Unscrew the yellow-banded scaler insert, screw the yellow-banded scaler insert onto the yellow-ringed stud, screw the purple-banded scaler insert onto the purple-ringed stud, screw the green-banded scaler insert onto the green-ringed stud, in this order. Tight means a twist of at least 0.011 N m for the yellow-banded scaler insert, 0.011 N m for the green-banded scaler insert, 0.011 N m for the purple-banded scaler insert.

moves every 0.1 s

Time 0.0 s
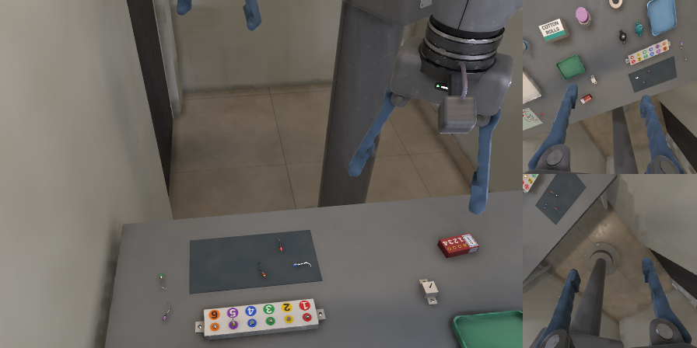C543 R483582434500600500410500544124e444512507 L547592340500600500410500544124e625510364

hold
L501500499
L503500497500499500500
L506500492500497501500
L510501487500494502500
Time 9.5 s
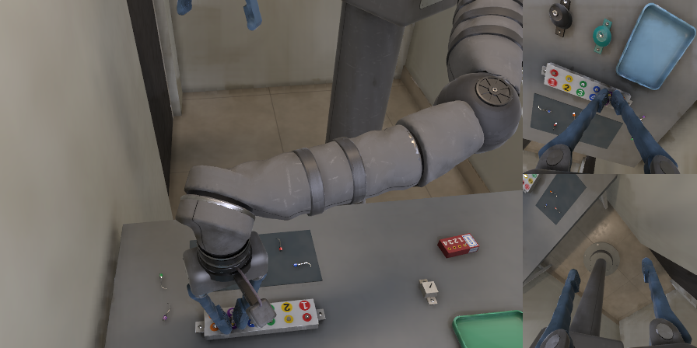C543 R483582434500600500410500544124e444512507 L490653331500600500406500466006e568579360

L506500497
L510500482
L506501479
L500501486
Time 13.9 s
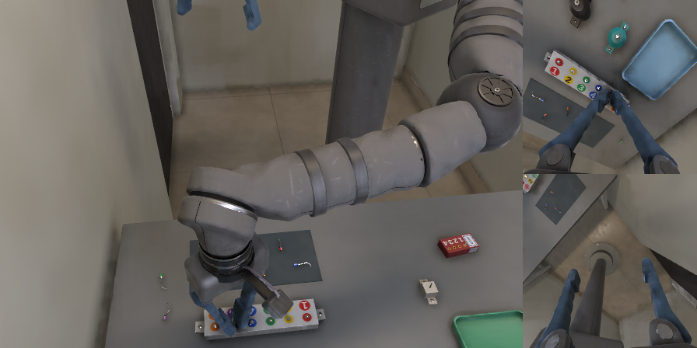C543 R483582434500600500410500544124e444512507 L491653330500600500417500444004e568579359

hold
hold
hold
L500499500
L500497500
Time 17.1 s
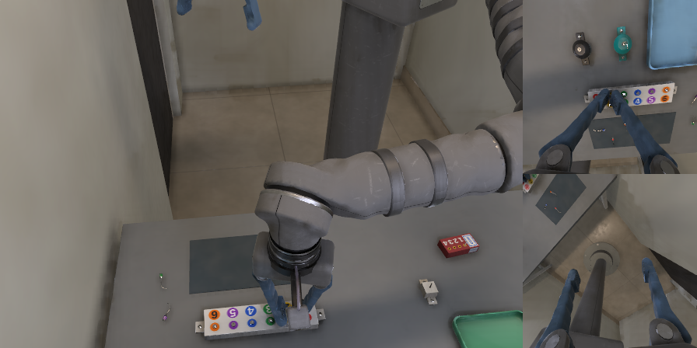C543 R483582434500600500410500544124e444512507 L512654332500600500402500517004e591579355

L500500500500500500510
hold
L501500503
L504500508
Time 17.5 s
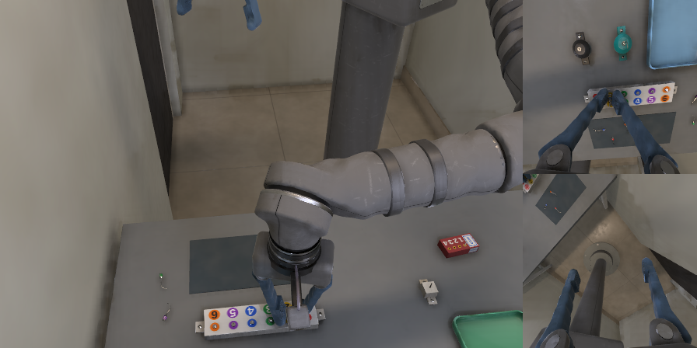C543 R483582434500600500410500544124e444512507 L512654332500600500402500517015e591579355

L503500511
L499500509500500500492
L495500499
L493500485
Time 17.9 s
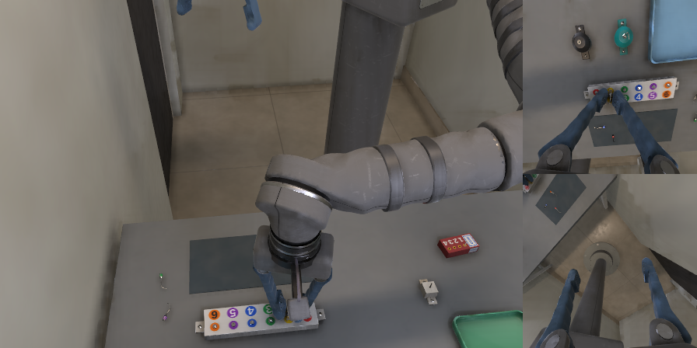C543 R483582434500600500410500544124e444512507 L512654334500600500402500517007e592579355

L496500479
L499499482
L503499496
L506499513
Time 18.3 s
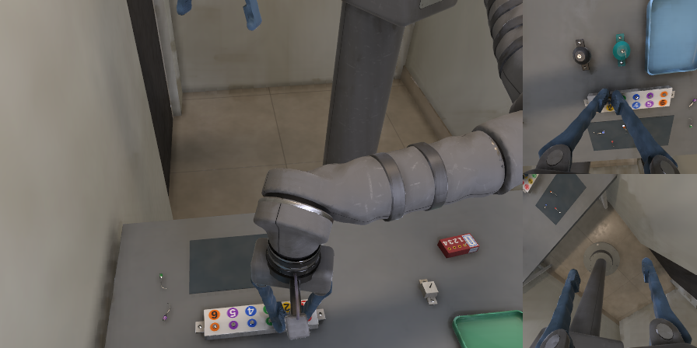C543 R483582434500600500410500545124e444512507 L511653330500600500401500517006e590579355

L505500521
L501501518
L497501504
L494500486
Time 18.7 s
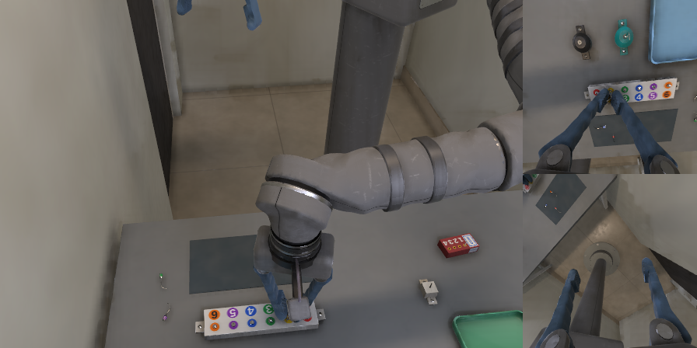C543 R483582434500600500410500544124e444512507 L512654334500600500402500517006e592579355

L495500479
L499499482
L503499496
L506500514
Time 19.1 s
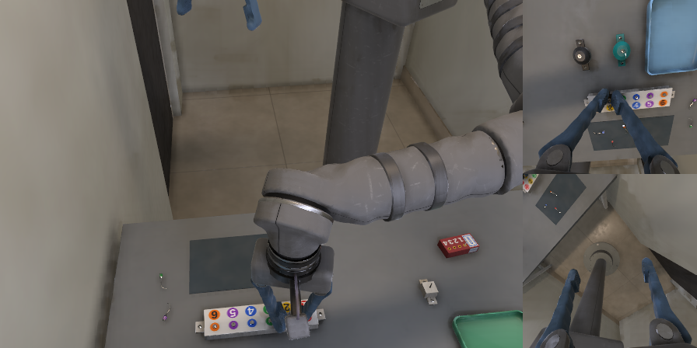C543 R483582434500600500410500544124e444512507 L511653330500600500401500517006e590579355

L505500521
L501501518
L497500504
L494500487
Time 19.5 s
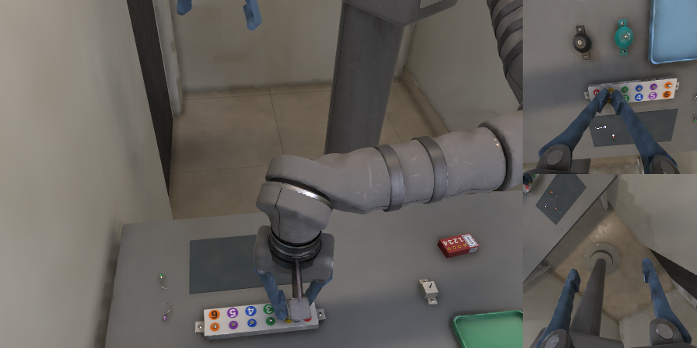C543 R483582434500600500410500544124e444512507 L512654334500600500402500517006e592579355

L495500479
L499500482
L503500496
L506500514
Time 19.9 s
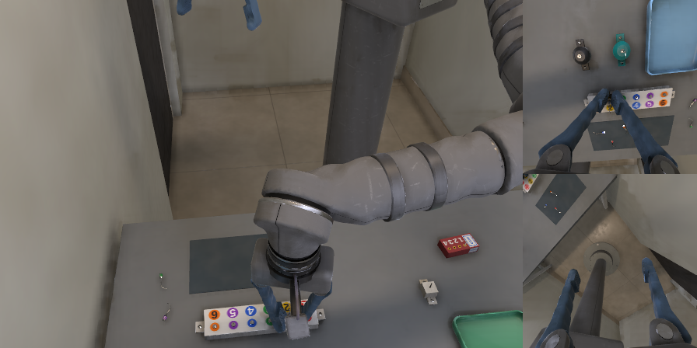C543 R483582434500600500410500544124e444512507 L511654330500600500401500517006e590579355

L505500521
L501500518
L497500504
L494500486
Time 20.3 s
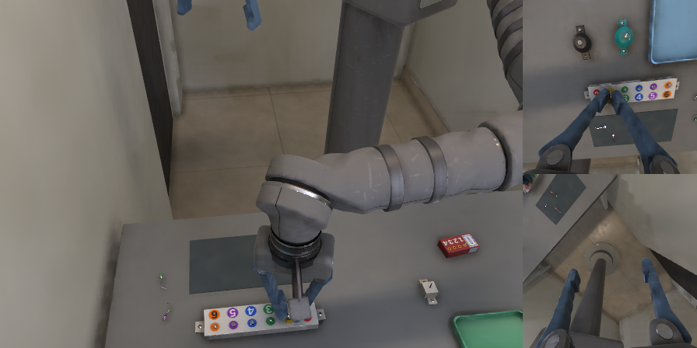C543 R483582434500600500410500544124e444512507 L512654334500600500402500517006e593579355

L495500479
L499499482
L503499496
L506500514
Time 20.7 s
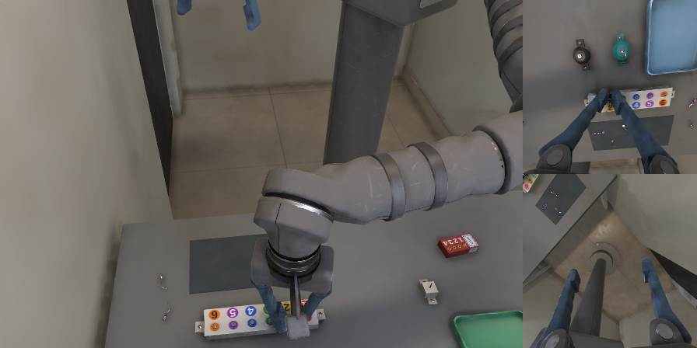C543 R483582434500600500410500544124e444512507 L511653330500600500401500517006e590579355

L505500521
L501501517
R500500500 L497501503
L494500486
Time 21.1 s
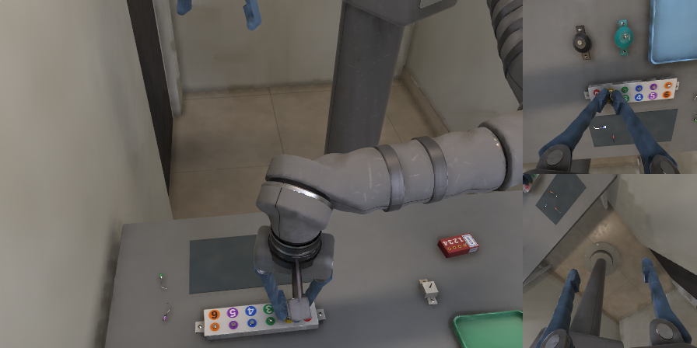C543 R483582434500600500410500544124e444512507 L512654334500600500402500517006e592579355

L495500479
L499499482
L503500497
L506500513
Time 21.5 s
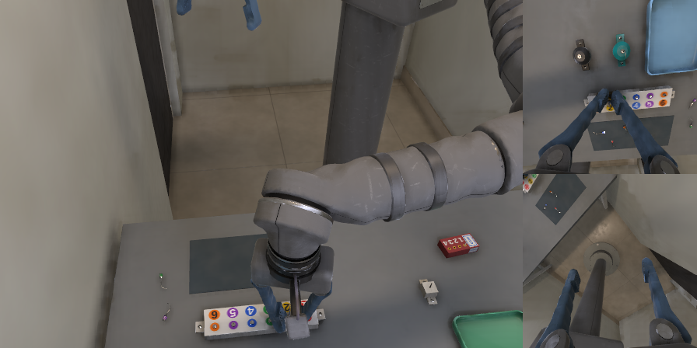C543 R483582434500600500410500544124e444512507 L511654330500600500401500517006e590579355

L505500521
L501500518
L497501504
L494501487
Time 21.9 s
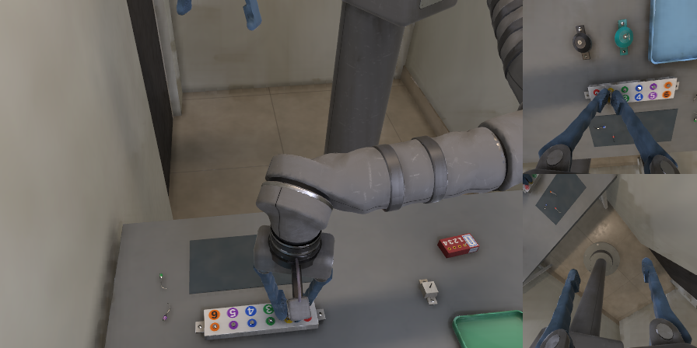C543 R483582434500600500410500544124e444512507 L512654334500600500402500517006e593579355

L495500479
L499500480
L503500495
L506501513
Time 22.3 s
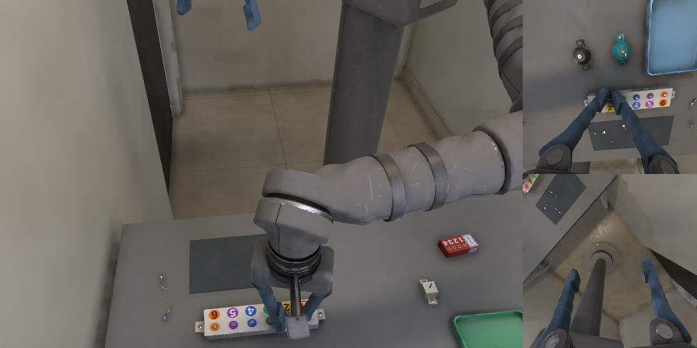C543 R483582434500600500410500545124e444512507 L511653330500600500401500517006e590579355

L505500522
L501501518
L497501504
L494500486
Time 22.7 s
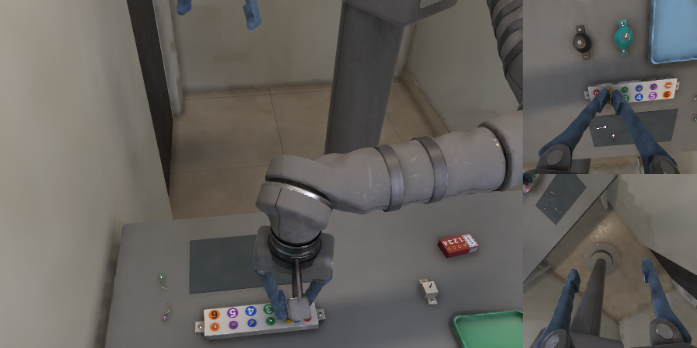C543 R483582434500600500410500544124e444512507 L512654334500600500402500517006e592579355

L495499479
L499499481
L502499493
L502499505
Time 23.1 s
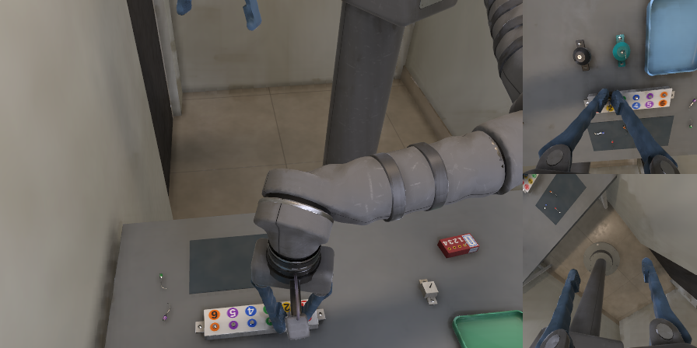C543 R483582434500600500410500544124e444512507 L511653329500600500401500517006e590579355

L501500511
hold
hold
hold
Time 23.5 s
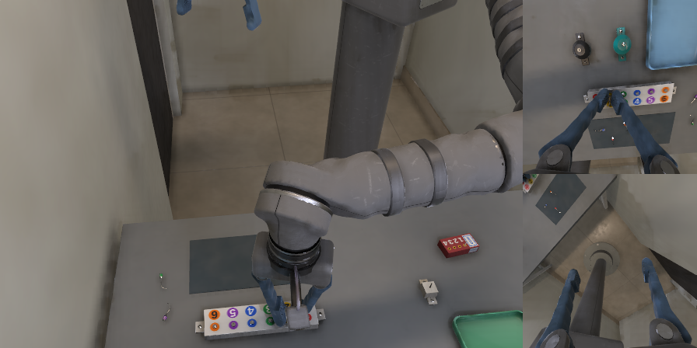C543 R483582434500600500410500544124e444512507 L511653332500600500402500517006e591579355

hold
hold
L500500500500500500494
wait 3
L500500500
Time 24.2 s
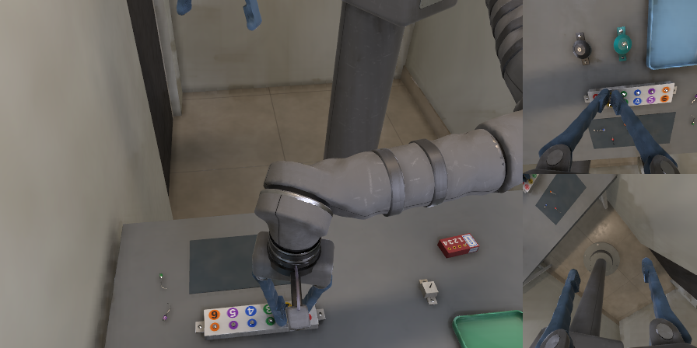C543 R483582434500600500410500544124e444512507 L512653332500600500401500517003e591579355

hold
L500500500500505500500
L500500500500512500500
L500500500500520500500
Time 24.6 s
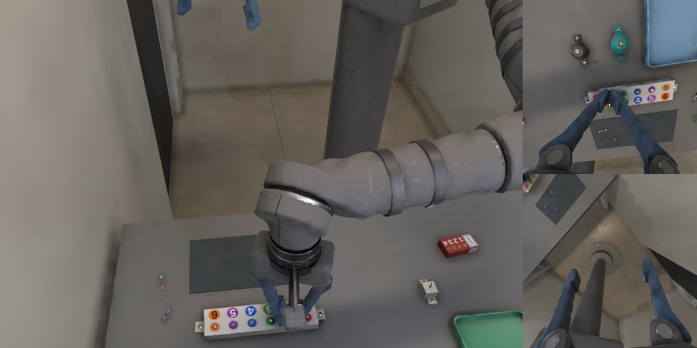C543 R483582434500600500410500544124e444512507 L512653332500600500403500524003e591579355

L500500500500524500500
L500500500500526500500
L500500500500526500500
L500500500500526500500
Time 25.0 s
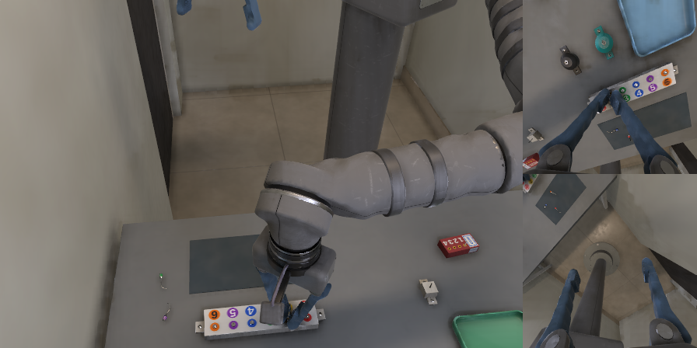C543 R483582434500600500410500544124e444512507 L512653332500600500414500551003e591580355

L500500500500526500500
L500500500500524500510
L500500500500520500508
L500500500500515500500
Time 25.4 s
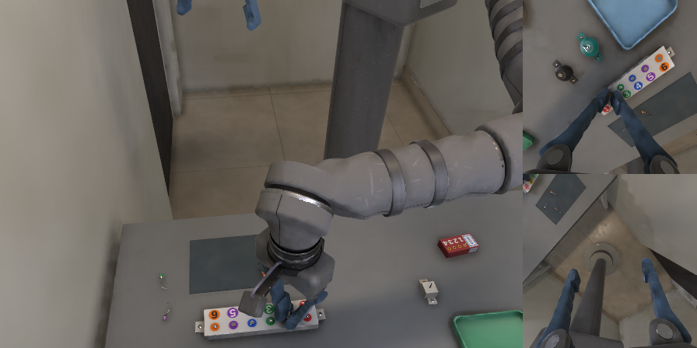C543 R483582434500600500410500544124e444512507 L512653332500600500430500571003e592580356

hold
hold
hold
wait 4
L500498500500500500510
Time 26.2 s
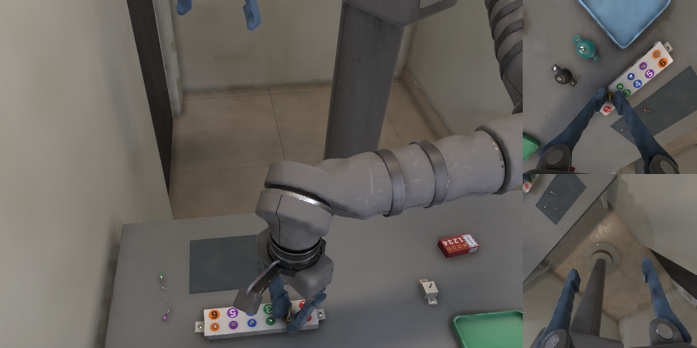C543 R483582434500600500410500544124e444512507 L512653332500600500433500575014e592581356

L500494500
L500487500
L497479500
L484472501500496499500
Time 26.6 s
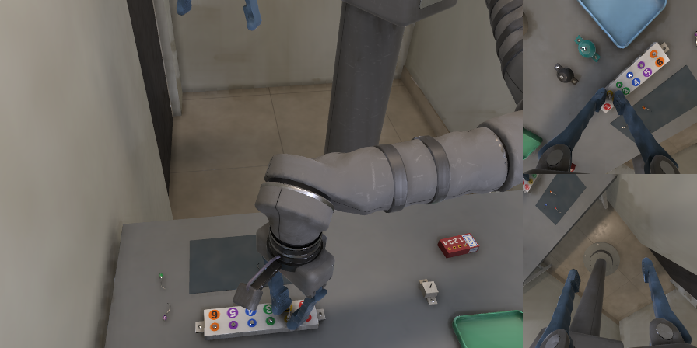C543 R483582434500600500410500544124e444512507 L511650332500600500433500575022e592579355

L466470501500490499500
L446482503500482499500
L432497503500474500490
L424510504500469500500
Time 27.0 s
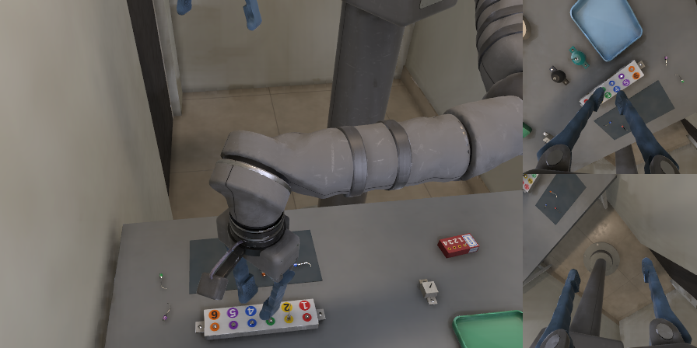C543 R483582434500600500410500544124e444512507 L497643332500600500422500563024e577577356

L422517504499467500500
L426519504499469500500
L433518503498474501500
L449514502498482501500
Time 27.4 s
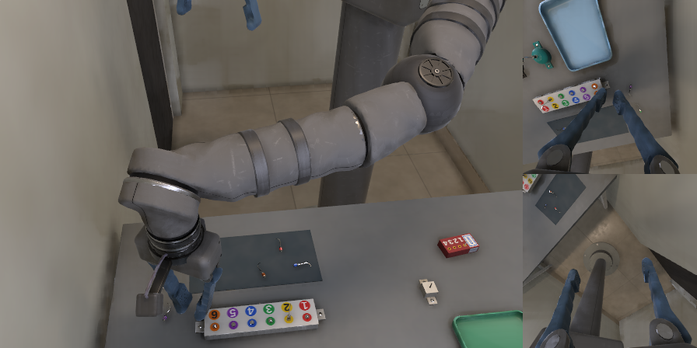C543 R483582434500600500410500544124e444512507 L473649333501600502405500533014e548576367

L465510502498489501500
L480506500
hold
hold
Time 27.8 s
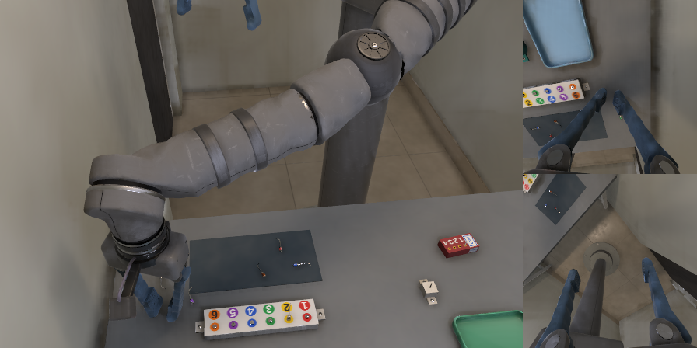C543 R483582434500600500410500544124e444512507 L465651334501600501403500523014e535573377

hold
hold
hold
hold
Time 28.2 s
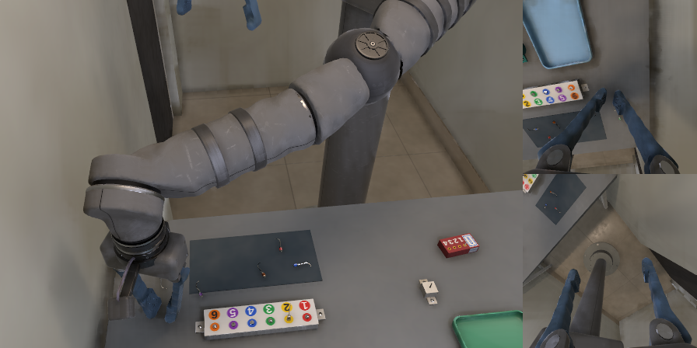C543 R483582434500600500410500544124e444512507 L464652334500600500403500523014e535573377

L505500503500497500500
L512500506500491500500
L524500511500479500500
L533500515500468500500
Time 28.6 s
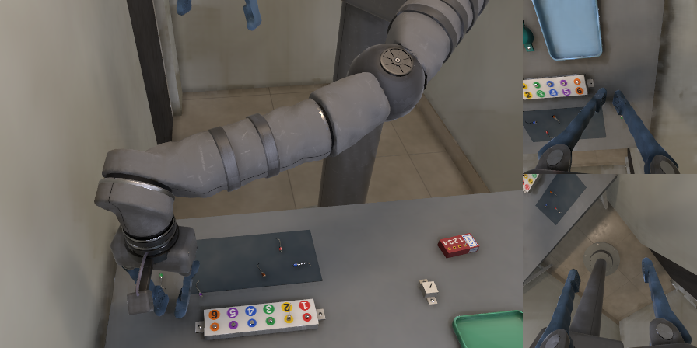C543 R483582434500600500410500544124e444512507 L469652336500600499401500510014e542576372

L538501518501461500500
L537500518501461500500
L530500515501470500500
L523500511501480500500
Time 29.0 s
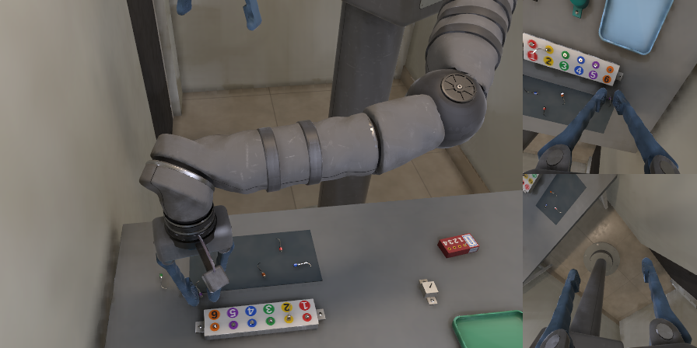C543 R483582434500600500410500544124e444512508 L479651341500600499404499472014e559580363

L514500507
hold
hold
hold
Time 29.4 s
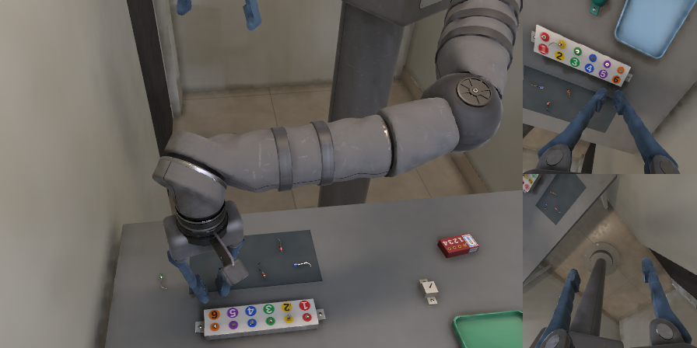C543 R483582434500600500410500544124e444512507 L482652342500600500406500466014e564581362

hold
hold
L497504505
L496508510
L495512511
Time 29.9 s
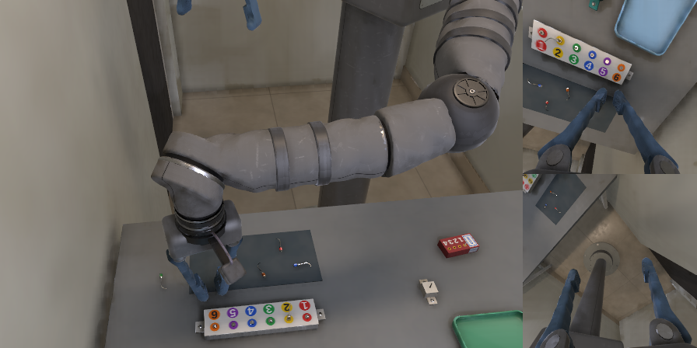C543 R483582434500600500410500544124e444512507 L481653344500600500406500466014e563581362

L496513509
L498511505
hold
L499504500500501500500
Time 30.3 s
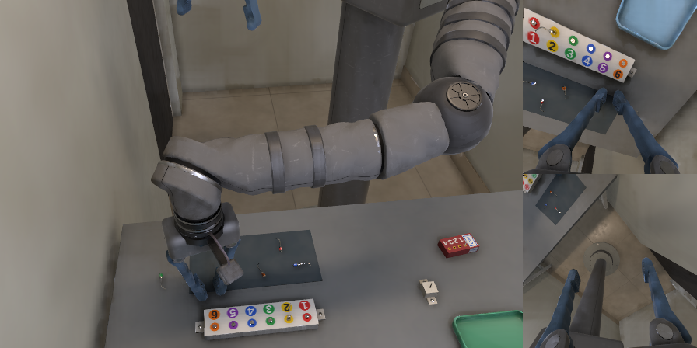C543 R483582434500600500410500544124e444512507 L481656346500600500406500466014e562583363

L498502499
L497502499
L497501499
L497501499
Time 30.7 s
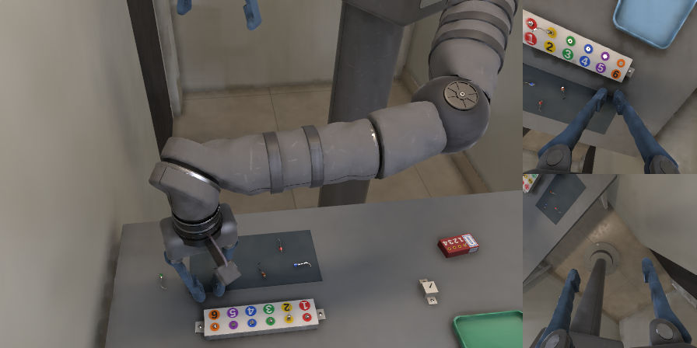C543 R483582434500600500410500544124e444512507 L480656345500600500406500467014e561583363

hold
L499498500
L498496500
L493494502
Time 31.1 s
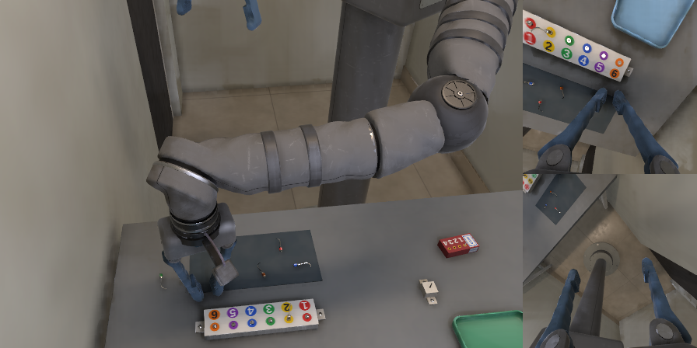C543 R483582434500600500410500544124e444512507 L479655345500600500406500467014e561583364

L486494504
L483496511
L484499516
L490500515
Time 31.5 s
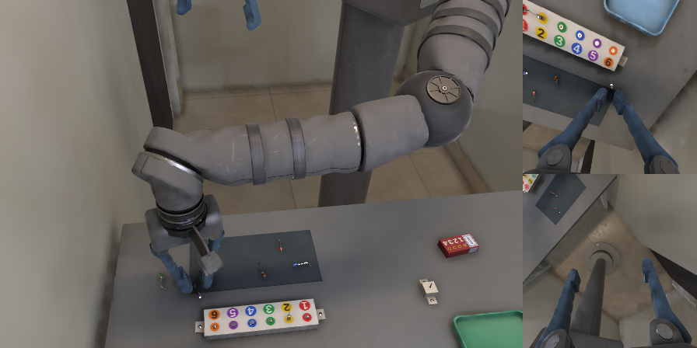C543 R483582434500600500410500544124e444512507 L474654349500600500406500467014e556582365

hold
hold
hold
hold
L507501494
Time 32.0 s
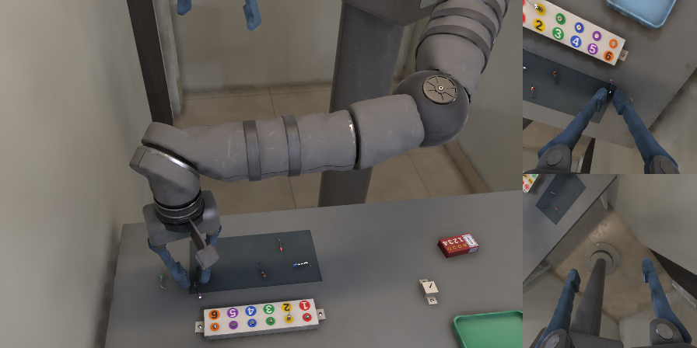C543 R483582434500600500410500544124e444512507 L473654350500600500406500467014e555582366

L515502488500501500500
L519504484500503500500
L517505486
L511505491500503500500
